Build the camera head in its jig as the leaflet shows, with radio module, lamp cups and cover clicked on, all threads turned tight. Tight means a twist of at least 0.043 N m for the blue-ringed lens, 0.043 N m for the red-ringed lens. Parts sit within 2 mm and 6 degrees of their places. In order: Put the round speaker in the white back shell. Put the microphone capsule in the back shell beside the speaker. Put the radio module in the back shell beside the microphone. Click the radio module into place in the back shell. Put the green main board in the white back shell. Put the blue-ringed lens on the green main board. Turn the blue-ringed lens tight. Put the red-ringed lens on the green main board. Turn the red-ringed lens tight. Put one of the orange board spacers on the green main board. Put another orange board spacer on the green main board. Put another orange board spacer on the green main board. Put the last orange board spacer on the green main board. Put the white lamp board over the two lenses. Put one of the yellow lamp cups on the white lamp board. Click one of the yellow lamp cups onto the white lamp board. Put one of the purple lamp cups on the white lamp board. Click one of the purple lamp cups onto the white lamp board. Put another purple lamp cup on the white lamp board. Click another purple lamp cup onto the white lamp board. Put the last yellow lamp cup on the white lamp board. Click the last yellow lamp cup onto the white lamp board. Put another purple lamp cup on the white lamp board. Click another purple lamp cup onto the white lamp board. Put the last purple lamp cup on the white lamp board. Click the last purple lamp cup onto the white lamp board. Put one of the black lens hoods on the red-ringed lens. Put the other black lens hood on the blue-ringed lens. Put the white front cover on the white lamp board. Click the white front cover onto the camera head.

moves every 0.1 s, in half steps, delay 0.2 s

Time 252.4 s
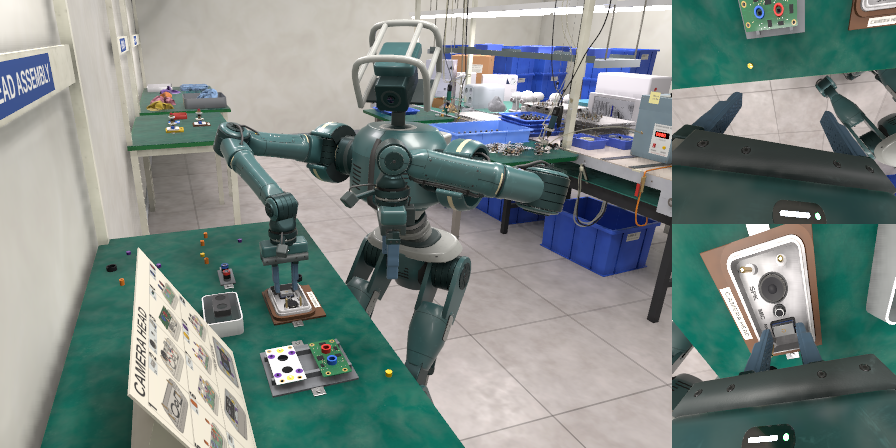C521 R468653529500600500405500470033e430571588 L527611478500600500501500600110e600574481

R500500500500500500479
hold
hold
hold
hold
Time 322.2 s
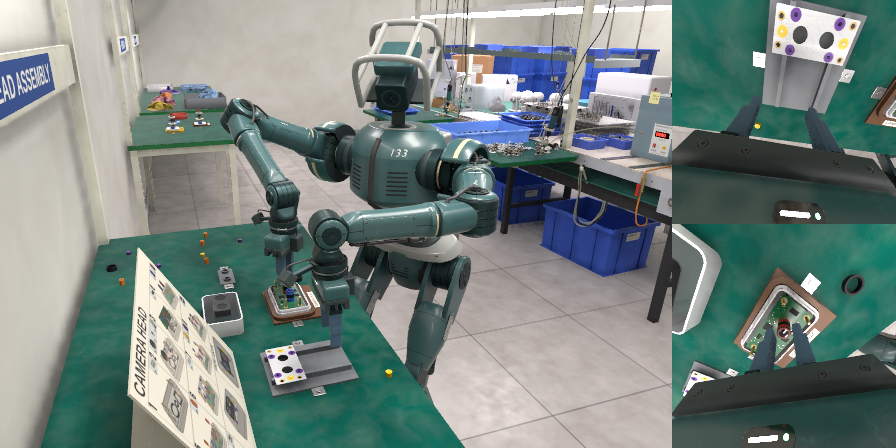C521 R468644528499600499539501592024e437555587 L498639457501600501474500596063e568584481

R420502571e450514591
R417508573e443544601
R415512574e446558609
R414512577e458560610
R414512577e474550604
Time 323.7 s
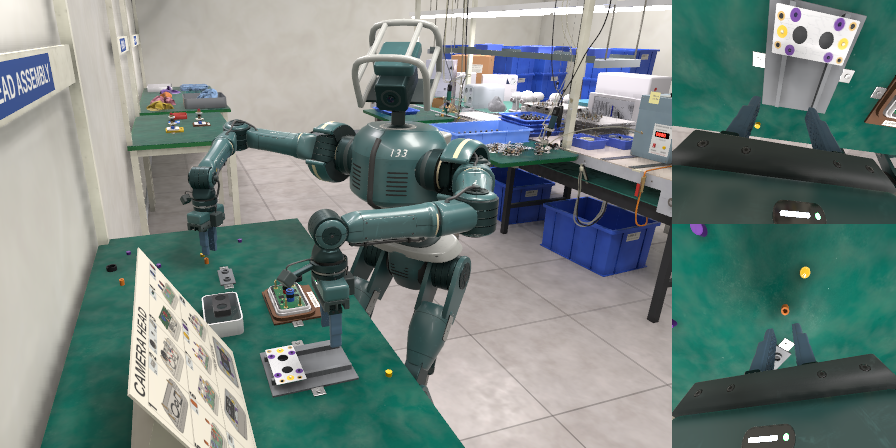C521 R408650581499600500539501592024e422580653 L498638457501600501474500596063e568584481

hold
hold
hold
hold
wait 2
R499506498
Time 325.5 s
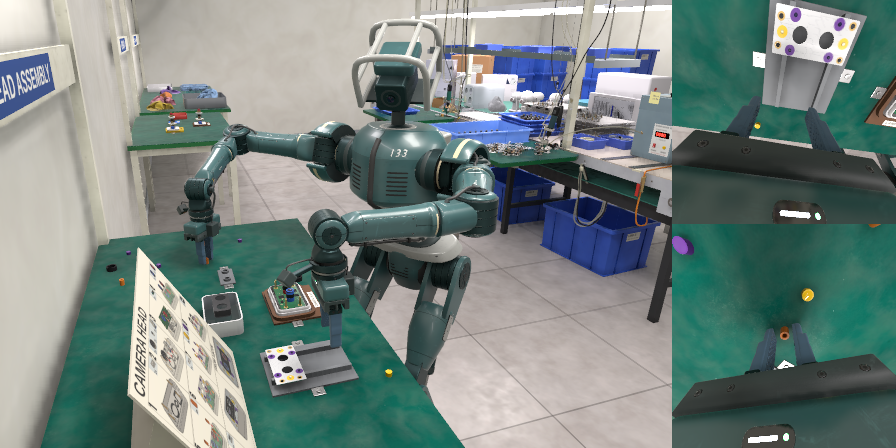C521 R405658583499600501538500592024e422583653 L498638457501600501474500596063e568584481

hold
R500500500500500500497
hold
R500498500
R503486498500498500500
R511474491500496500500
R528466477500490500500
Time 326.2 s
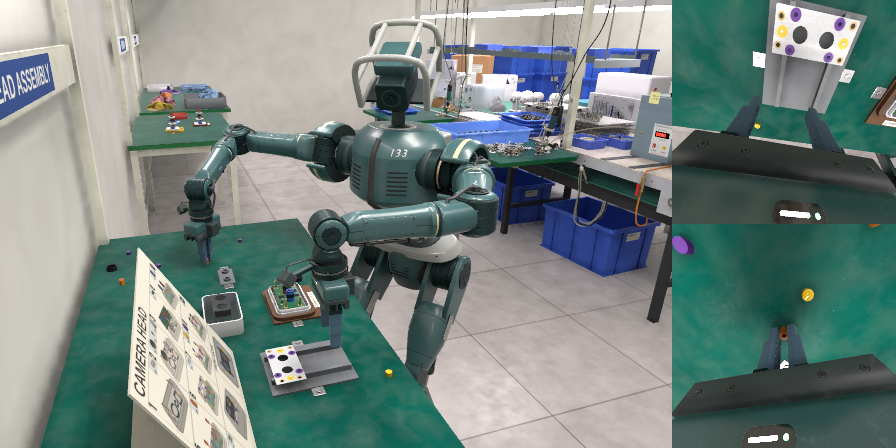C521 R406658583499600501538500592011e422583653 L498639457501600501474500596063e568584481

R546466457500484500500
R564470440500480500500
R574476431500478500500e486472440
R580480429499476498500
R581480426499476498500
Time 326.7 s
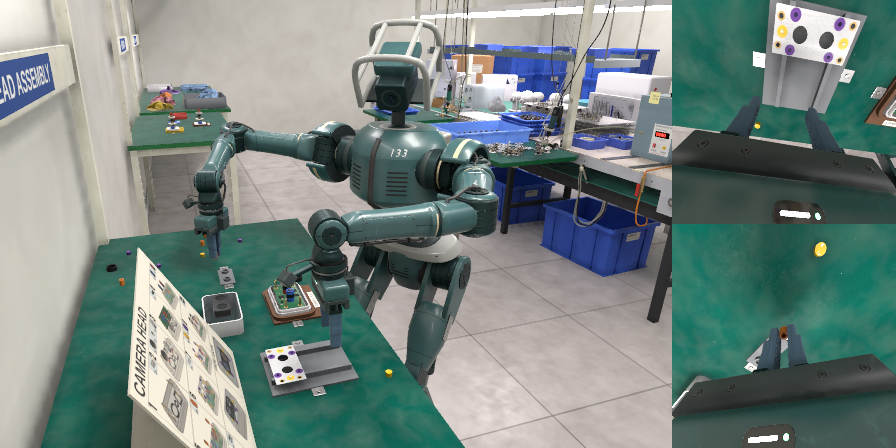C521 R417650573499600500526500596011e421581648 L498639457501600501474500596063e568584481

R582482425500478500500
R580482425500478500500
R581482426499476498500e505478407
R579482428499476498500e512474407
R579484428500478500500e517482407
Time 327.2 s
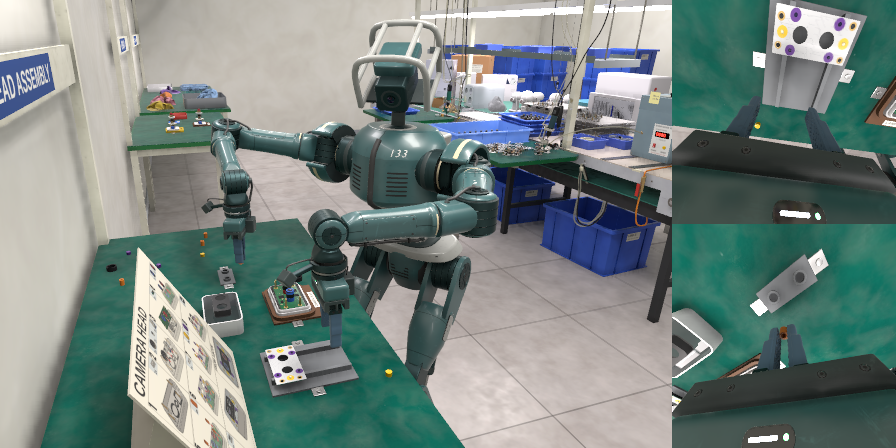C521 R438645553499600500505500600011e419574626 L498638457501600501474500596063e568585481

R577488429500478500500e522490408
R569498437499480498500e523498419
R555506449499484498500e523500434
R536516468500488500500
R518518483498492501500
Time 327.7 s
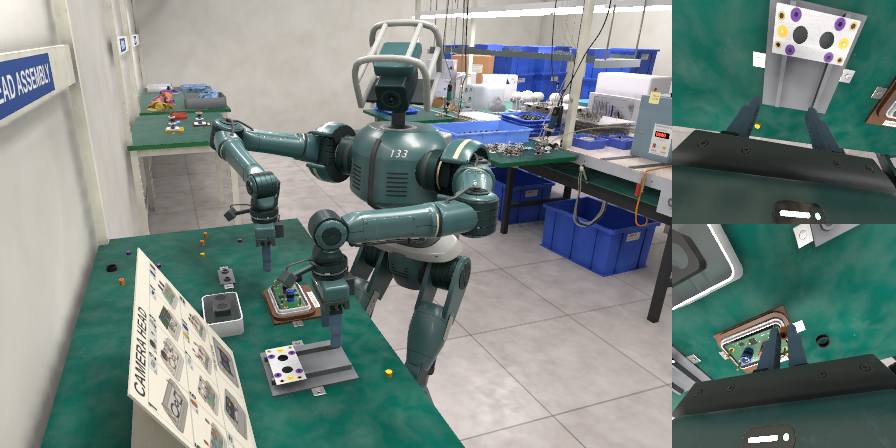C521 R458642536499600500485500599011e424570602 L498639457501600501474500596063e568585481

R506514494
hold
hold
hold
hold
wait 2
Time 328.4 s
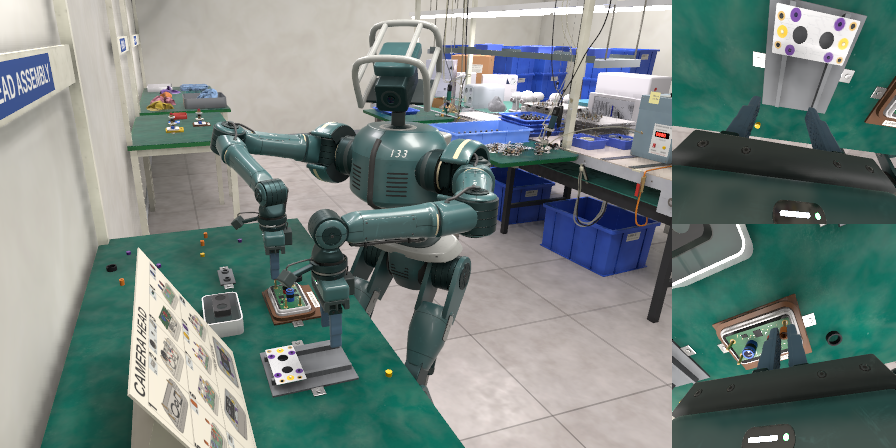C521 R461645532499600499481500598011e426572596 L498638457501600501474500596063e568585481

R500502500
R500506500
R500508500
R500508500
R500514500
R500520500
R500522500
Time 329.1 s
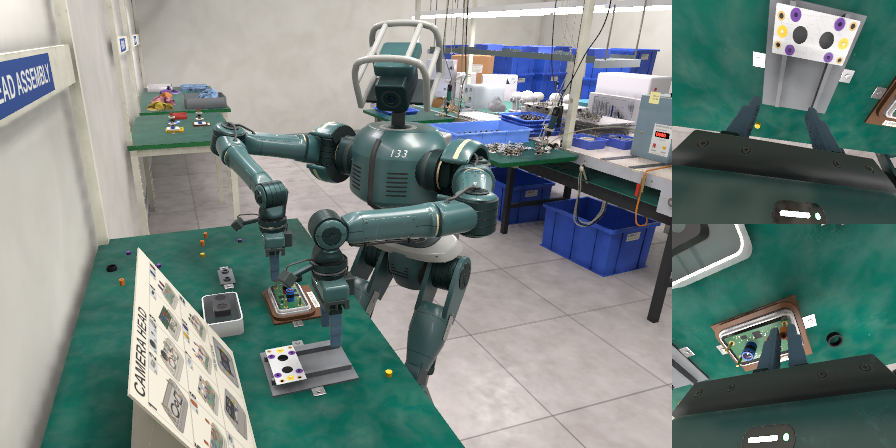C521 R461646532499600500481500598011e426572595 L498639457501600501474500596063e568585481

R500520500
R500516500
R500510500
hold
hold
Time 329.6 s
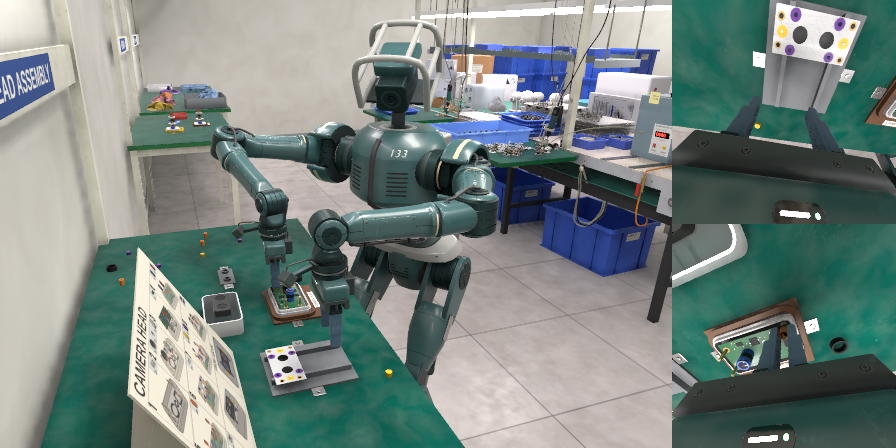C521 R461651532499600500481500598011e426575594 L498639457501600501474500596063e568585481

R500502500502500499504
hold
hold
hold
R500492500
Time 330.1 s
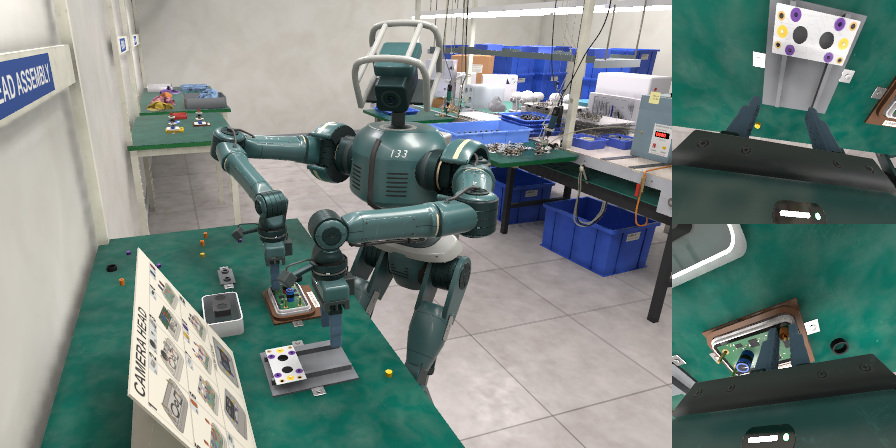C521 R461652532499600500481500598015e426575594 L498639457501600501474500596063e568585481

R500478500
R496466505498492501530
R489464512500476500500
R475468524500456500500
R461472536500438500500
R454476546500428500500
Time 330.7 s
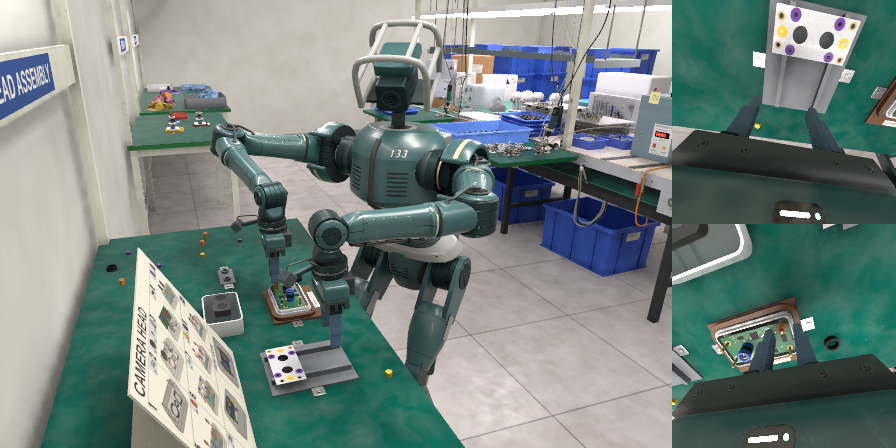C521 R460646533499600500473500596030e425573597 L498638457501600501474500596063e568585481

R450480551500424500500
R452484547500428500500e486498562
R459488540500436500500
R470490530500450500500
R478494522500466500500
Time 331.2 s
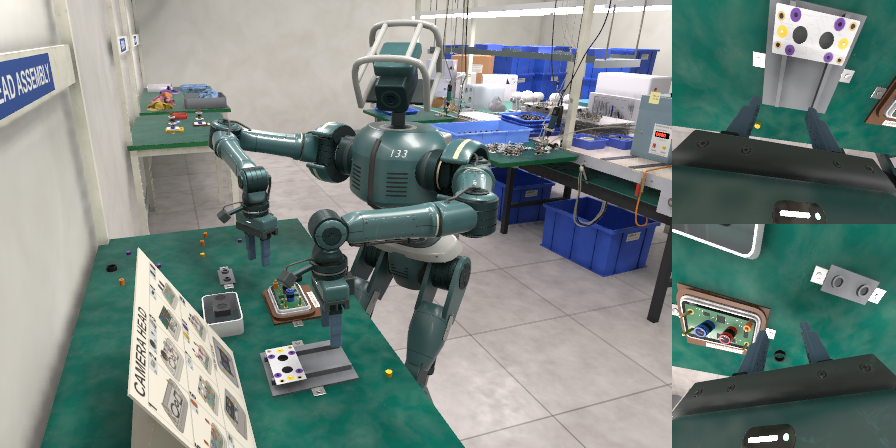C521 R449640545499600499422500563045e420572613 L498638457501600501474500596063e568585481

R488496511501482502500
R495498503
hold
R500500500
hold
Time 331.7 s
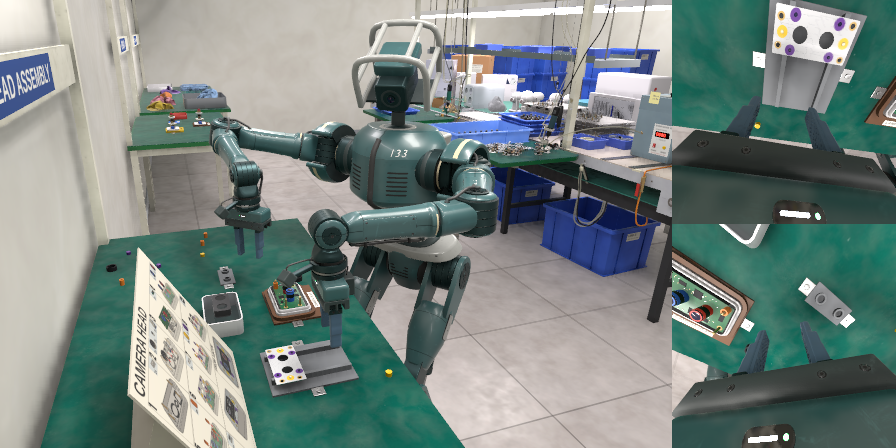C521 R444638550499600500408499540045e419573620 L498639457501600501474500596063e568585481

B500500504
B500500517
B501499535
B501498551
B501498562
B501499566
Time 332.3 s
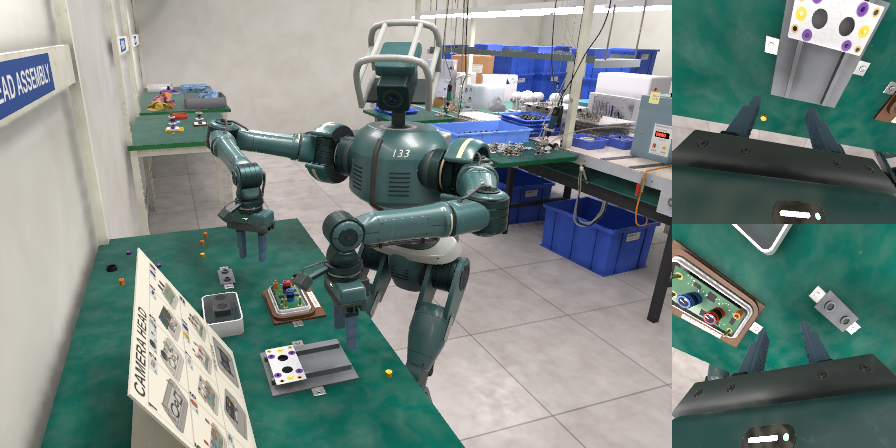C521 R447638543499600500406499534045e418573613 L508638454501600501467500594063e574585482

L500500500 B502499563
B502498553
B501498539
B500499521
hold
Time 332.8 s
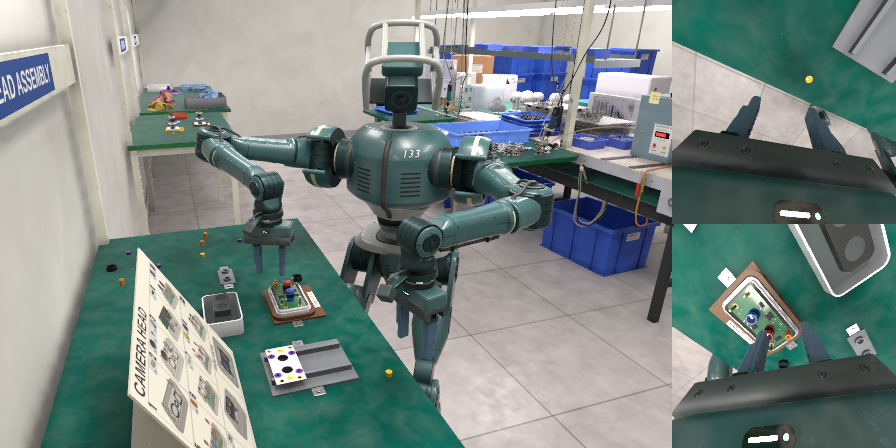C521 R461638522499600500401499512045e418573584 L540639448501600501447500585063e598585490

hold
hold
hold
R498500501500498500478
R483502504500492500500
R463504510500482500500
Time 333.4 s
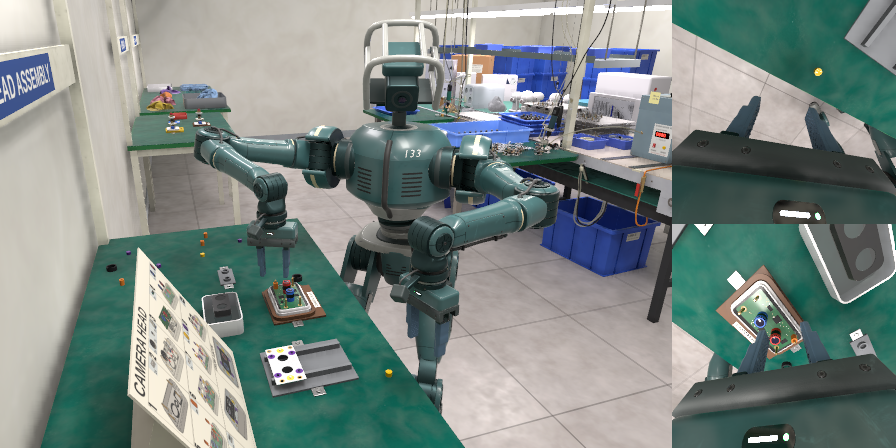C521 R463638520499600499401499510045e418573580 L543639448501600501446500584063e602585492

R433506519500468500500
R410508527500456500500
R396510531500448500500
R391510532500444500500
R389510532501444502500e489512566
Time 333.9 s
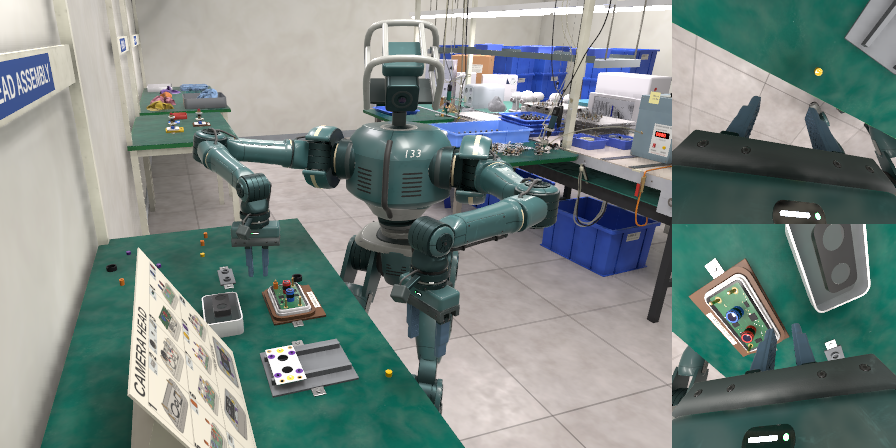C521 R453639523499600499400499493023e414576589 L543639448501600501446500584063e602585492

R389510532501444502500
R390508530500444500500
R391510532500444500500
R391510532501444502500
R391510532501444502500
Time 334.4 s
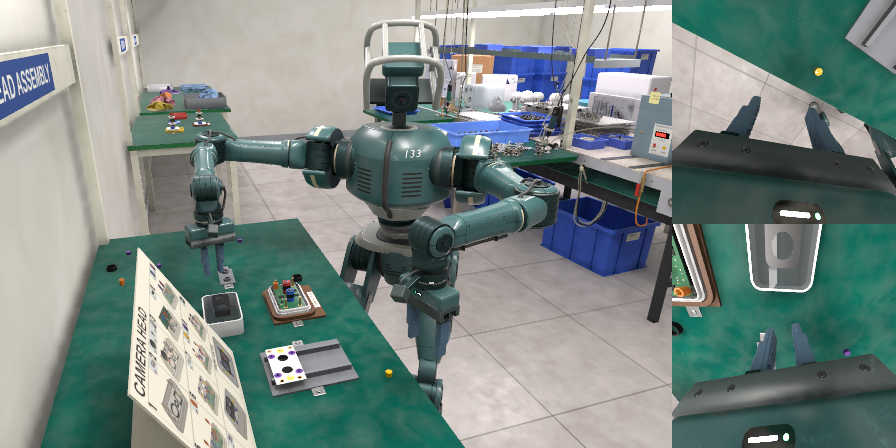C521 R421642532499600500419499442023e411580607 L543639448501600501446500584063e602585492

R390510530500444500500
R390510530500444500500
R390510530501444502500e501500502
R390510530501444502500e501496490
R392510529500444500500
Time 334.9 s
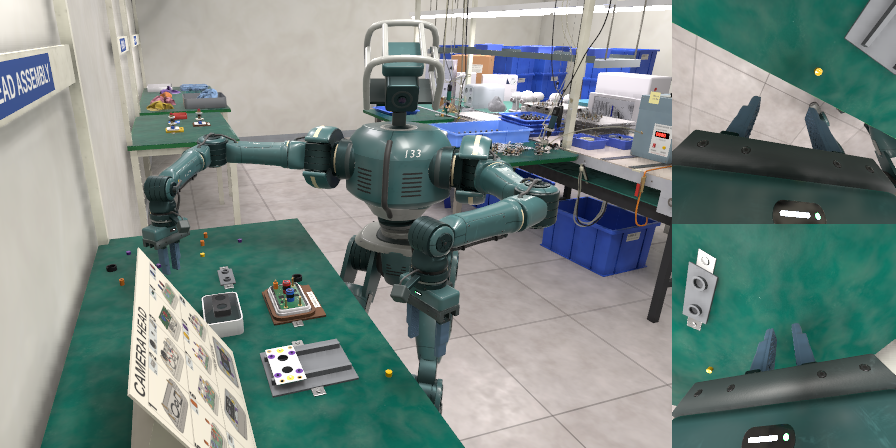C521 R392645541500600500456500410023e411583613 L543639448501600501446500584063e602585492

R395514530500444500500
R406520525499450503500
R422526521499456503500
R450528512501468502500
R475526505500480500500
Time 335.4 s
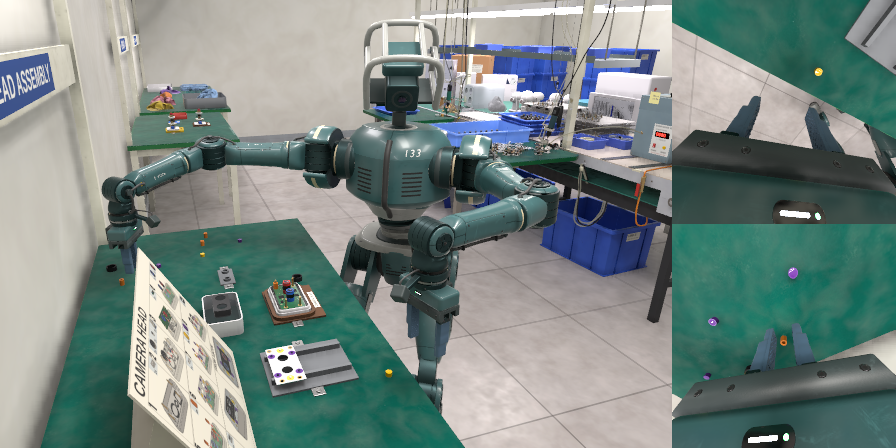C521 R366648549500600501500501400023e411584607 L543639448501600501446500584063e602585492

R491516501500490500500
hold
hold
hold
hold
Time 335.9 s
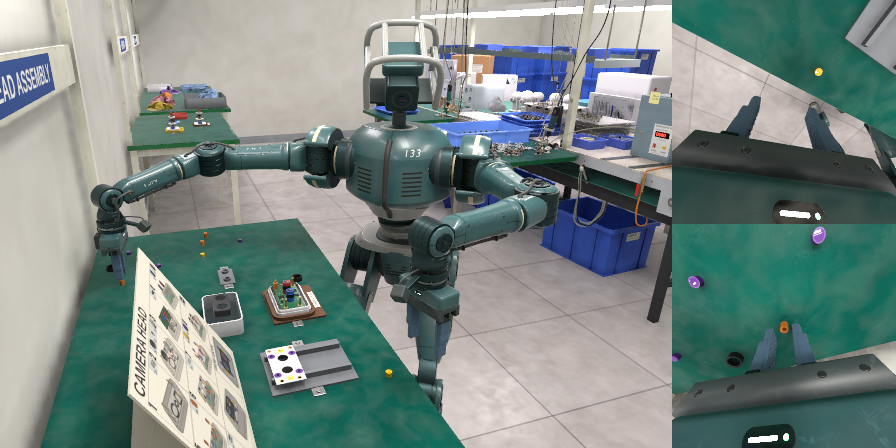C521 R357653551499600501521501402023e411587601 L543639448501600501446500584063e602585492

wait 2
R500506500
R502514499498500501500
R502518499
R500518500
R500514500
R500508500
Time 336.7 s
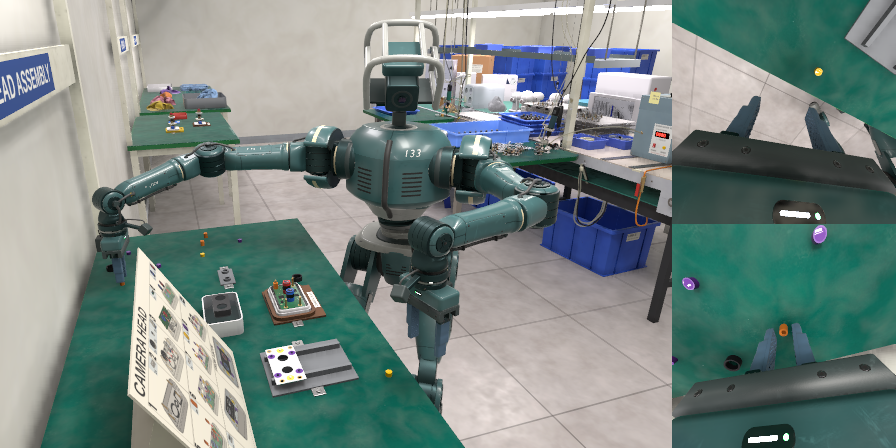C521 R357656551499600500520500402023e411587602 L543639448501600501446500584063e602585492

R500504500
hold
hold
R500498500500500500486
hold
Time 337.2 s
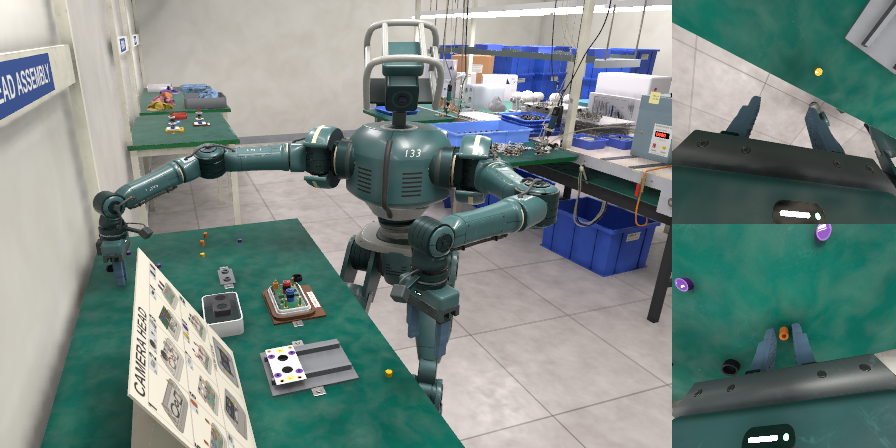C521 R357658551499600500520500402023e411588601 L543639448501600501446500584063e602585492

R500500500
hold
R500498500
R504486499500502500500
R515474497500506500500
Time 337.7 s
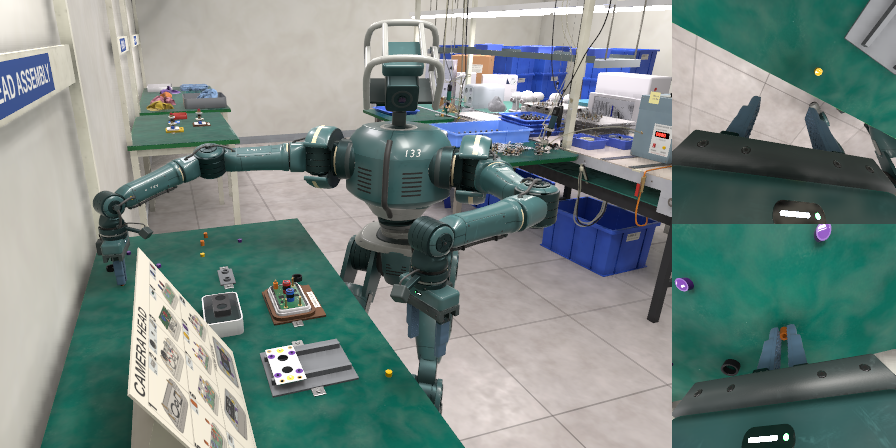C521 R357658551499600500520500402011e411588601 L543639448501600501446500584063e602585492

R540468495500510500500
R567468491500514500500
R591474489500520500500
R606480486500522500500
R613484485502522499500
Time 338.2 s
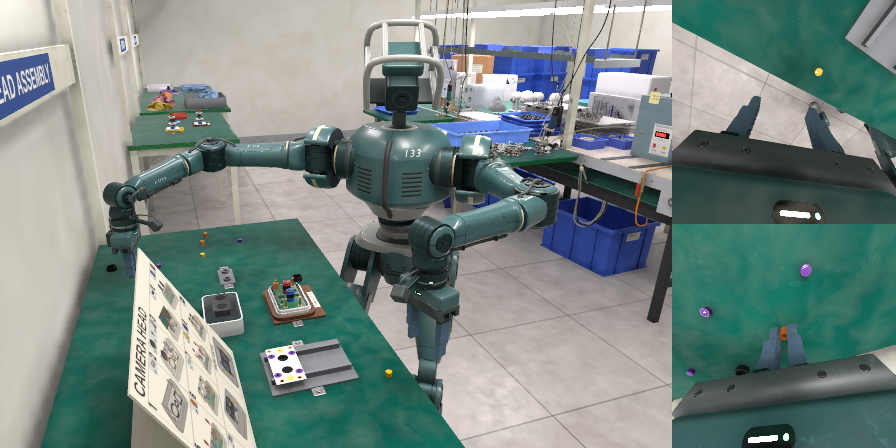C521 R367651549498600500512500401011e411585609 L543639448501600501446500584063e602585492

R613488485501522497500
R613488485501524497500e503494519
R615488485499524498500e503492508
R615488485500522500500
R615490485502522499500
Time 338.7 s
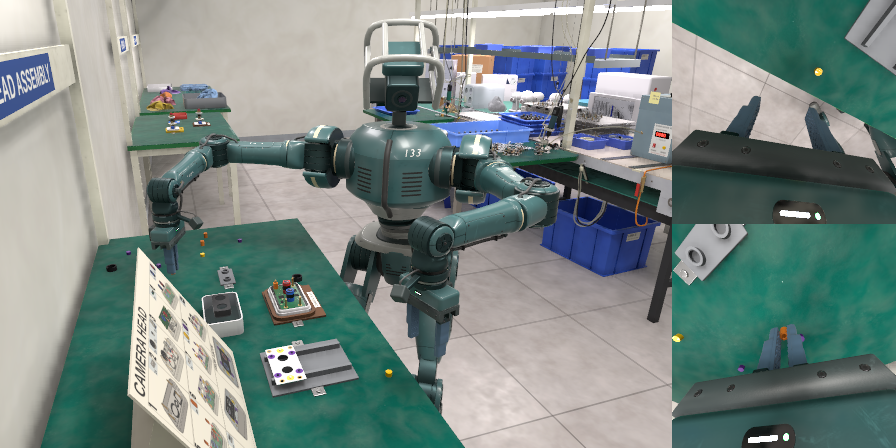C521 R394648546498600500493500400011e411585619 L543638448501600501446500584063e602584492

R614490483501524497500
R615490485501524497500
R613488485499524498500
R613488485500524500500e499480452
R613490485500524500500
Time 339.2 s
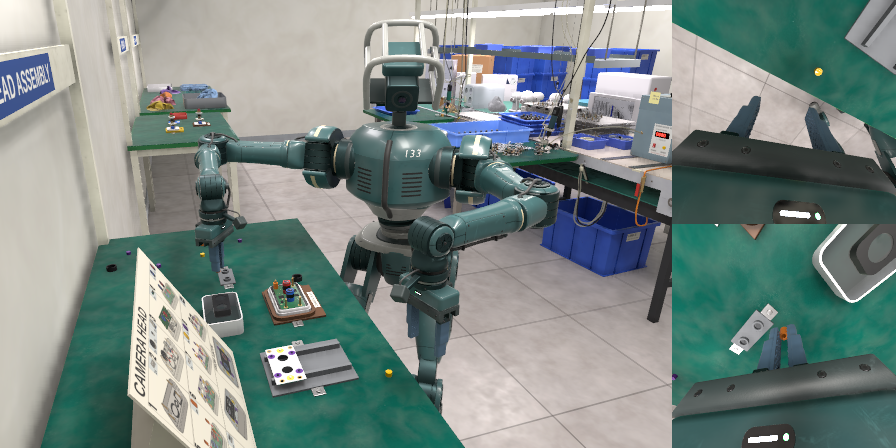C521 R427644542499600500470499404011e411583615 L543639448501600501446500584063e602585492

R614488483501522497500
R614490486501522497500
R611492486500524500500
R598500487500522500500e519480420
R581510489499518498500e519484432
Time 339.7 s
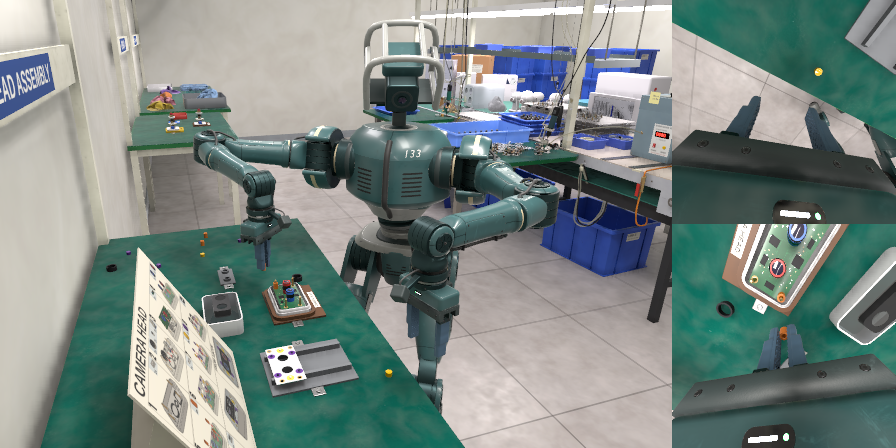C521 R457641538499600500452499413011e412578599 L543639448501600501446500584063e602585492

R553518493499512498500
R527522497499508498500
R509514499
hold
hold
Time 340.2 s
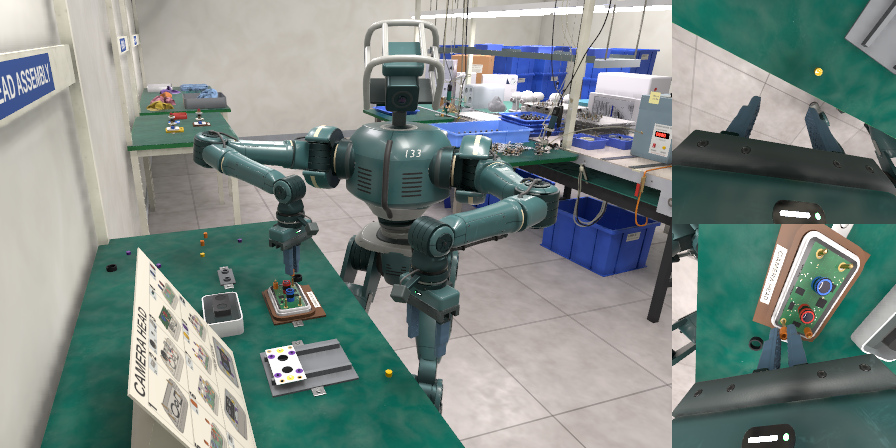C521 R472645535499600499441499419011e416576583 L543639448501600501446500584063e602585492

hold
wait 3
R499506498503500501500
R499510498
R500510500502500499500
R500508500
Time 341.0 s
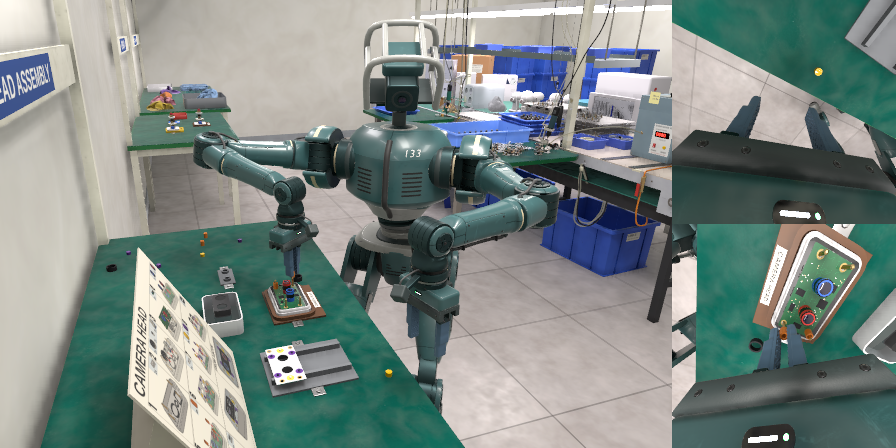C521 R472646535499600500441500419011e416576583 L543639448501600501446500584063e602585492

R498514501
R500520500
R500522500
R500520500
R500514500
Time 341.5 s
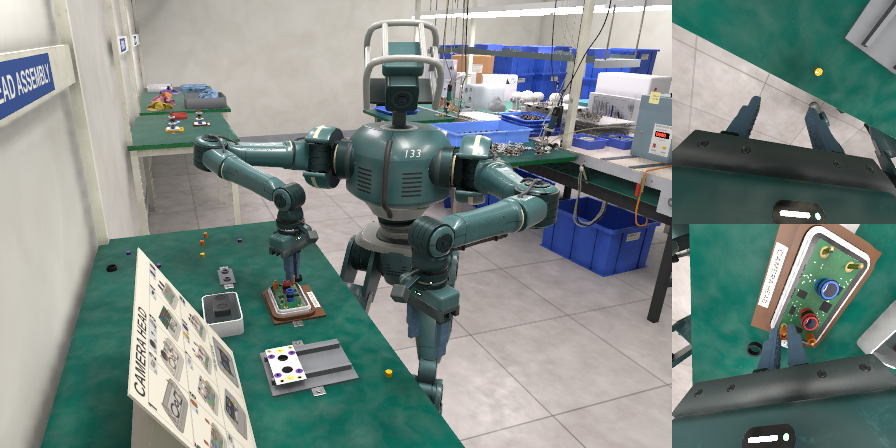C521 R472649535499600501441500419011e416578582 L543639448501600501446500584063e602585492

R500510500
hold
hold
R500504500500500500505
hold
hold
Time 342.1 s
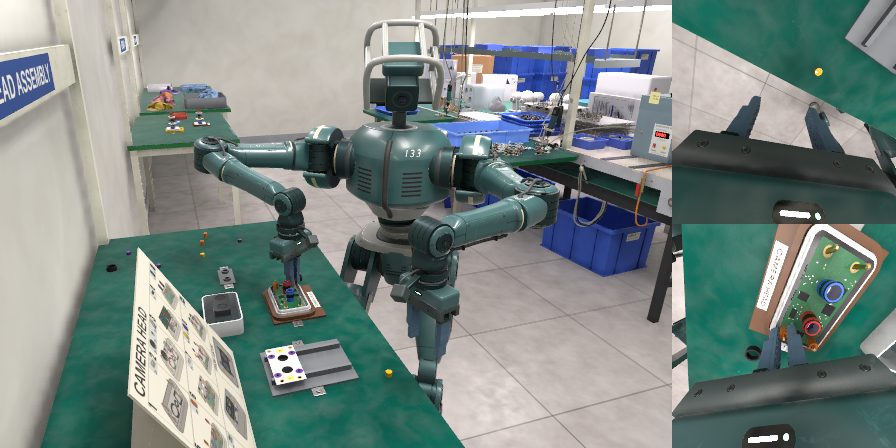C521 R472652535499600500441500419011e416579582 L543638448501600501446500584063e602585492

hold
R500496500 L502500499
R500488500 L511500495500498500500
R500476500500500500529 L525500490500494500500
R497464499 L547500483500488500500
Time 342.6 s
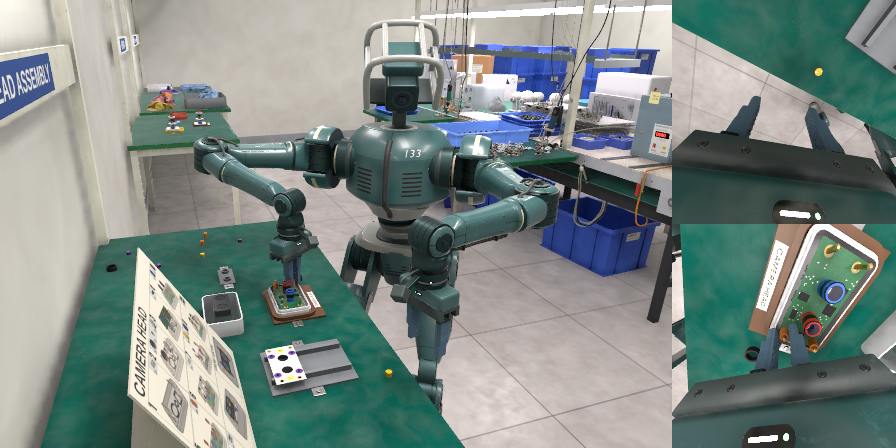C521 R472652535499600500441500419016e416580582 L543639448501600501446500584063e602585492

R492458498 L564500476500484500500
R471460496 L565500475500484500500
R449468493 L556500476500488500500
R441476494 L539500483500490500500
R445482494e492494534 L527500489
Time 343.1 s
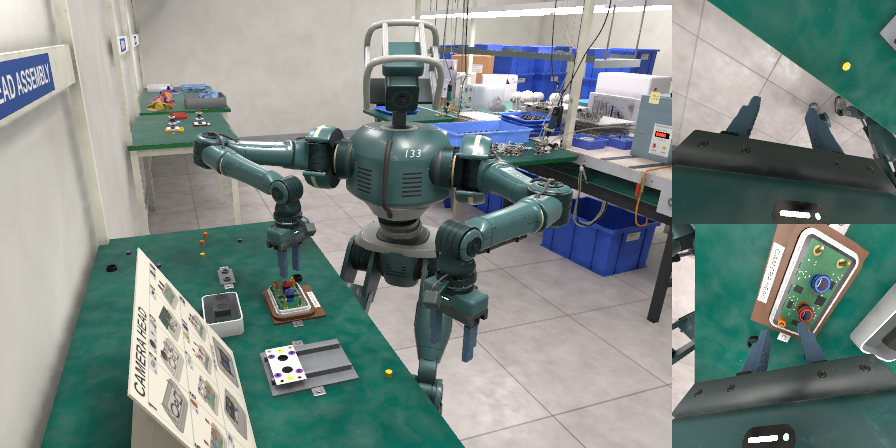C521 R470643535499600500441500419042e416577585 L555639444501600501437500578063e610585494

R459486494 L514500496
R473492496
hold
hold
R500500500
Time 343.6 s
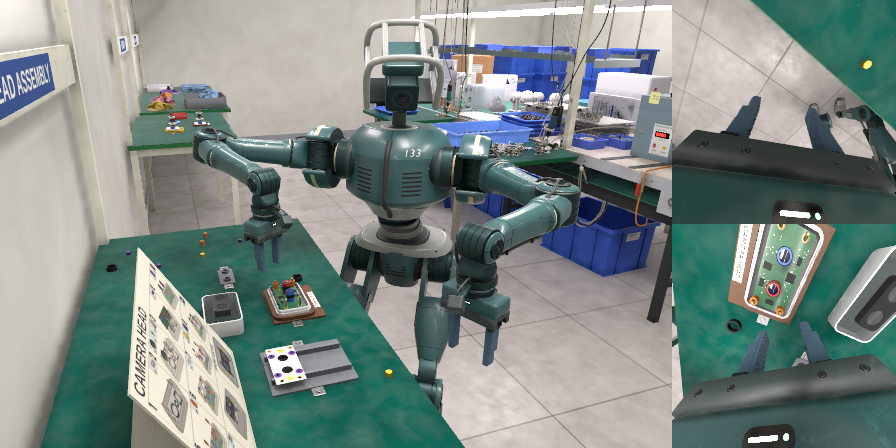C521 R457639534500600500441500419045e413576593 L562639441501600501434500575063e613585494

hold
B500500499
B501500493
B502501481
B504502466
B505503453
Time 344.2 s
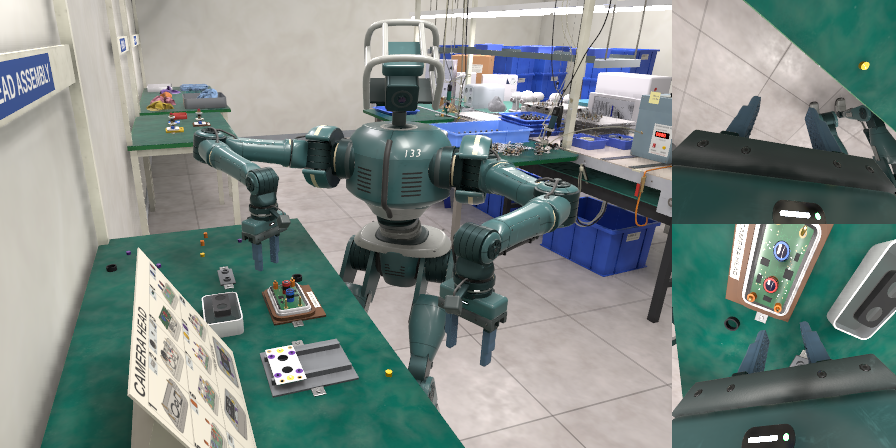C521 R456639535499600500440500420045e413576594 L560639441501600501435500576063e612585494

B506503442
B507503434
B508504428
B508504424
B508504423
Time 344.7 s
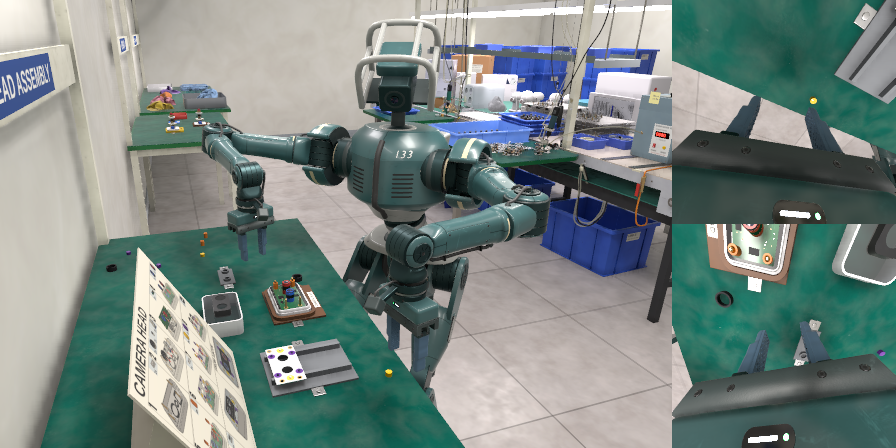C521 R445639550499600500425500434045e414576615 L528638438501600501451500587063e592585481

B508503426
B508503431
B507503438
B506503448
B504503460
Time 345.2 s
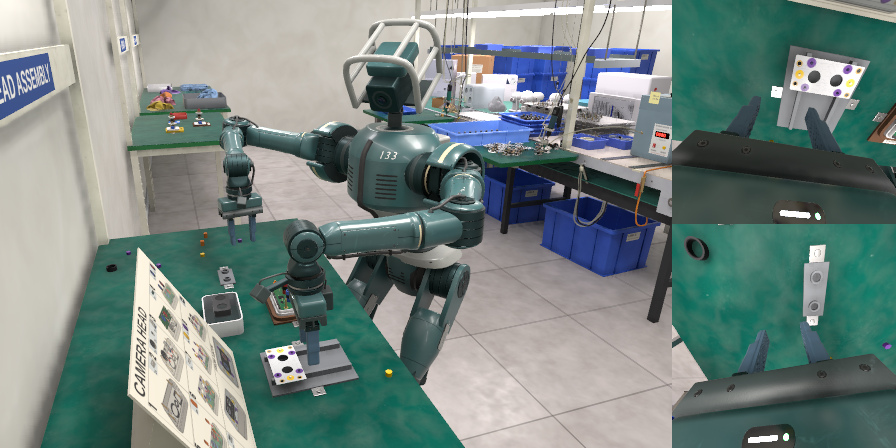C521 R435639572500600500411500454045e423576646 L488639443501600501474500597063e558585468

L500500500500498500500 B503502474
B501501488
hold
hold
hold
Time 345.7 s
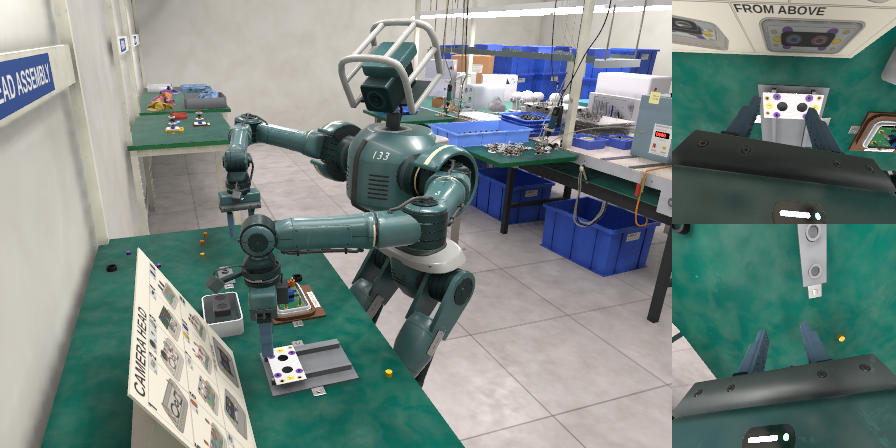C521 R433639585500600501406500466045e430576659 L468639450502600501486500599063e540585465

hold
R489502509500500500478
R477506520
R459512535500498500500
R441514549
